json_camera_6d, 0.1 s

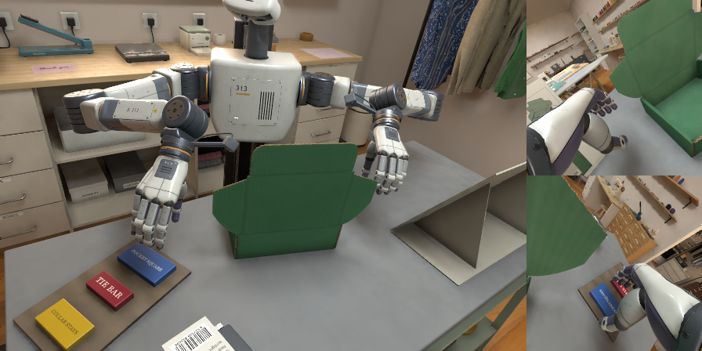R -189 104 674, -18 89 42, -14 40 -91, 76, tips 15 1 124, 21 92 125, 4 92 125, -12 93 122, -27 94 107. L 253 17 813, -29 92 26, -9 -29 95, 55, tips 15 -12 124, 21 -82 125, 4 -82 125, -13 -82 121, -28 -85 110. Base. Camera 562, 10 -84 -54
{"right": {"position": [-0.189, 0.104, 0.674], "rotation": [0.975, 0.218, -0.055, -0.140, 0.397, -0.907], "gripper": 0.076, "thumb": [0.015, 0.001, 0.124], "index": [0.021, 0.092, 0.125], "middle": [0.004, 0.092, 0.125], "ring": [-0.012, 0.093, 0.122], "little": [-0.027, 0.094, 0.107]}, "left": {"position": [0.253, 0.017, 0.813], "rotation": [-0.954, -0.249, -0.165, -0.089, -0.293, 0.952], "gripper": 0.055, "thumb": [0.015, -0.012, 0.124], "index": [0.021, -0.082, 0.125], "middle": [0.004, -0.082, 0.125], "ring": [-0.013, -0.082, 0.121], "little": [-0.028, -0.085, 0.110]}, "base": [0.000, 0.000, 0.000]}

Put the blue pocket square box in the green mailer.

{"right": {"position": [-0.201, 0.110, 0.666], "rotation": [0.941, 0.279, -0.194, -0.299, 0.410, -0.862], "gripper": 0.076, "thumb": [0.015, 0.001, 0.124], "index": [0.021, 0.093, 0.125], "middle": [0.004, 0.091, 0.125], "ring": [-0.012, 0.093, 0.122], "little": [-0.027, 0.094, 0.108]}, "left": {"position": [0.261, 0.016, 0.814], "rotation": [-0.924, -0.244, -0.295, -0.202, -0.344, 0.917], "gripper": 0.055, "thumb": [0.015, -0.012, 0.124], "index": [0.021, -0.081, 0.125], "middle": [0.004, -0.082, 0.125], "ring": [-0.013, -0.082, 0.121], "little": [-0.028, -0.085, 0.110]}, "base": [0.000, 0.000, 0.000]}
